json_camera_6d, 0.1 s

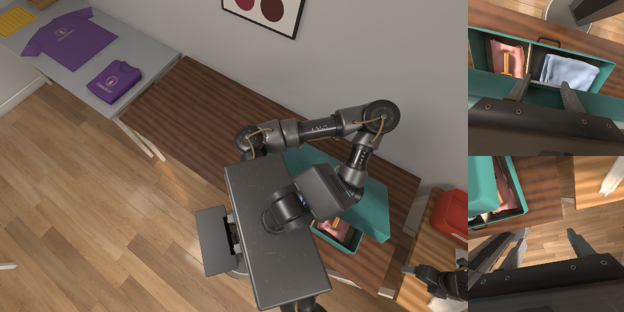R 662 441 768, 4 40 92, 82 51 -25, 81. L 359 212 946, 4 38 92, -83 -51 24, 60. Base. Camera 1261, -3 -40 -92
{"right": {"position": [0.662, 0.441, 0.768], "rotation": [0.568, -0.763, 0.307, 0.822, 0.511, -0.252], "gripper": 0.081}, "left": {"position": [0.359, 0.212, 0.946], "rotation": [-0.558, 0.774, -0.299, -0.829, -0.505, 0.241], "gripper": 0.060}, "base": [0.000, 0.000, 0.000]}

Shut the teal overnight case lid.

{"right": {"position": [0.662, 0.440, 0.769], "rotation": [0.568, -0.763, 0.308, 0.822, 0.511, -0.251], "gripper": 0.082}, "left": {"position": [0.357, 0.219, 0.951], "rotation": [-0.564, 0.767, -0.305, -0.825, -0.509, 0.245], "gripper": 0.050}, "base": [0.000, 0.000, 0.000]}
